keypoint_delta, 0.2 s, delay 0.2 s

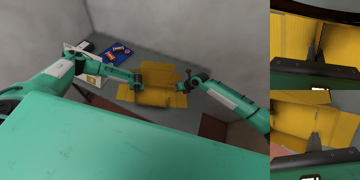R 294 694 385, -30 94 19, 94 25 22, 0. L 16 801 444, 2 99 15, 99 0 -13, 2. Base. Camera 817, 0 87 49, 100 0 0

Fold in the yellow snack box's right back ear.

R608544544436462489427468503 L497514499495499500504499499
